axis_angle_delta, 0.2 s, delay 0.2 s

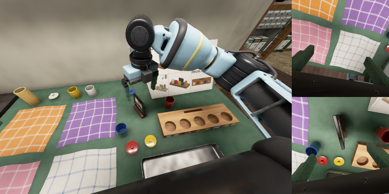R 488 -57 177, -3 3 -100, 37 -93 -4, 110. L 359 331 279, -1 0 -100, 0 -100 0, 110. Base. Head -12 48. Camera 207 -16 461, 65 -14 -74, -21 -98 0

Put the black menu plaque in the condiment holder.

right position: 0.1 1.0 0.2; rotation: -0.64 -0.60 0.48 2.9
left position: 0.0 0.0 0.1; rotation: -0.46 -0.89 0.01 0.1
